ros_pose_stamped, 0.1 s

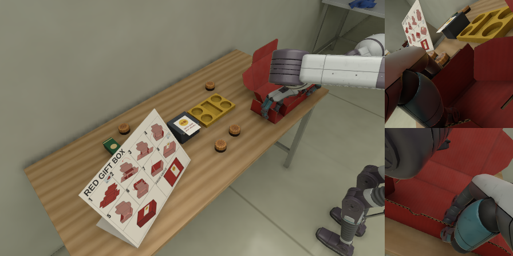R 547 -64 842, 2 27 -96, 100 -2 1, 0, tips 23 49 151, 31 65 152, 7 66 151. L 606 189 813, 0 30 -95, -34 -89 -29, 31, tips 22 -34 153, 30 -85 155, 6 -85 154. Base. Camera 188 1099 1697, 52 -46 -72, -69 -72 -4
right_pose: {position: {x: 0.5472, y: -0.0640, z: 0.8422}, orientation: {x: -0.708, y: -0.694, z: -0.100, w: 0.090}}
right_gripper: {position: 0.0000}
right_thumb: {thumb_x: 0.0235, thumb_y: 0.0485, thumb_z: 0.1510}
right_index: {index_x: 0.0305, index_y: 0.0652, index_z: 0.1518}
right_middle: {middle_x: 0.0068, middle_y: 0.0662, middle_z: 0.1512}
left_pose: {position: {x: 0.6062, y: 0.1888, z: 0.8133}, orientation: {x: -0.973, y: 0.172, z: 0.026, w: 0.152}}
left_gripper: {position: 0.0305}
left_thumb: {thumb_x: 0.0216, thumb_y: -0.0339, thumb_z: 0.1529}
left_index: {index_x: 0.0300, index_y: -0.0851, index_z: 0.1547}
left_middle: {middle_x: 0.0058, middle_y: -0.0846, middle_z: 0.1544}
base: {forward: 0.0000, left: 0.0000, turn_left: 0.000}

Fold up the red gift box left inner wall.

right_pose: {position: {x: 0.5483, y: -0.0631, z: 0.8280}, orientation: {x: -0.709, y: -0.693, z: -0.095, w: 0.091}}
right_thumb: {thumb_x: 0.0258, thumb_y: 0.0763, thumb_z: 0.1386}
right_index: {index_x: 0.0292, index_y: 0.0496, index_z: 0.1449}
right_middle: {middle_x: 0.0069, middle_y: 0.0618, middle_z: 0.1496}
left_pose: {position: {x: 0.6075, y: 0.1824, z: 0.8130}, orientation: {x: -0.977, y: 0.174, z: 0.031, w: 0.122}}
left_gripper: {position: 0.0309}
left_thumb: {thumb_x: 0.0216, thumb_y: -0.0331, thumb_z: 0.1530}
left_index: {index_x: 0.0302, index_y: -0.0835, index_z: 0.1543}
left_middle: {middle_x: 0.0059, middle_y: -0.0847, middle_z: 0.1544}
base: {forward: -0.0001, left: 0.0001, turn_left: 0.000}
